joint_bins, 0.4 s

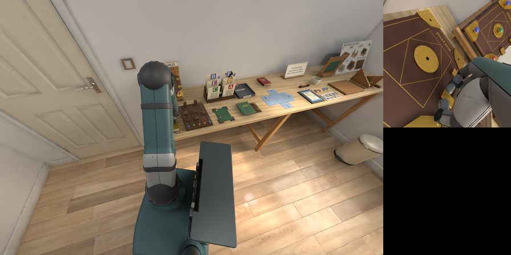R joints 80 35 119 -12 -18, 154 -518 57, -18 -6 -98, 41 -91 -1, 6, tips 17 32 107, 18 60 109, 6 45 63. Torso joints 679. Base. Head -82 52. Camera -49 98 774, 9 -61 -79, -99 -14 0

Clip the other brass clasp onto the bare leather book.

129 134 126 124 127 0 129 130 126 128 127 126 128 128 128 128 128 128 128 128 128
